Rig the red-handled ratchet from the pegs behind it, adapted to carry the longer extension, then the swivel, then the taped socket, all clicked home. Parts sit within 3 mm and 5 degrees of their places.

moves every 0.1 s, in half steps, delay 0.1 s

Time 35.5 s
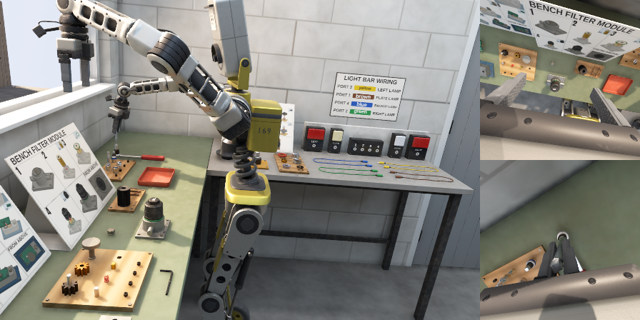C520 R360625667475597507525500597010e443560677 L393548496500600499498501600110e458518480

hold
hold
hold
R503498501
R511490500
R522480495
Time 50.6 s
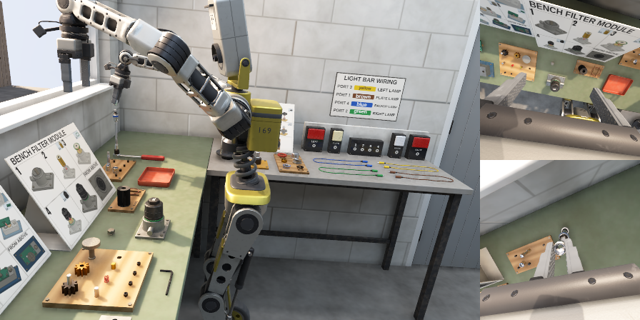C520 R360589667473596503515501599018e446547676 L393548496500600499498501600110e458518479

hold
hold
hold
R501502502
R501504502
R500508500
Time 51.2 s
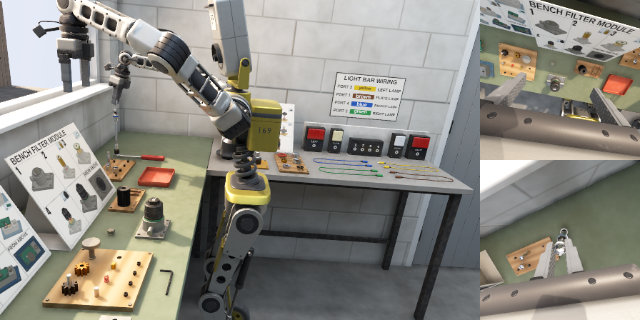C520 R360590668474596504517501599018e445547676 L393548496500600499498501600110e458518479

R500510500
R500510500502500499500
R501508502
R500508500
R500510500
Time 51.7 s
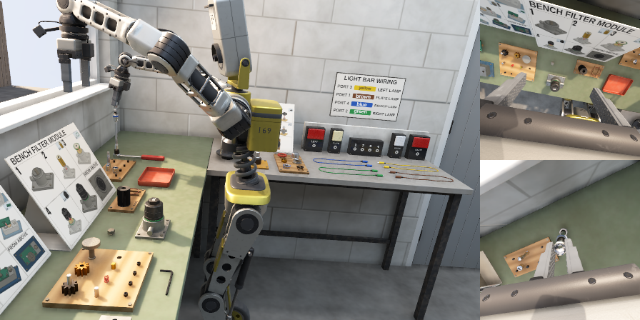C520 R360592668474596505517500599018e445548676 L393548496500600499498501600110e458518479

R500512500
R500512500
R500512500
R500512500
R501512502
